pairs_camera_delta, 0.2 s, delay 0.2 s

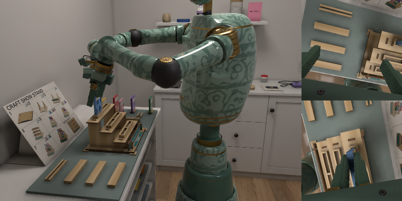R -252 -26 1292, -4 100 -2, -98 -4 17, 10. L -218 -8 1123, -31 89 35, 16 -31 94, 108. Base. Camera 636, -2 -95 -31

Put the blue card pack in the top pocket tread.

R: position x=-1 y=+6 z=+2 grip=-10 | L: position x=+0 y=+0 z=+0
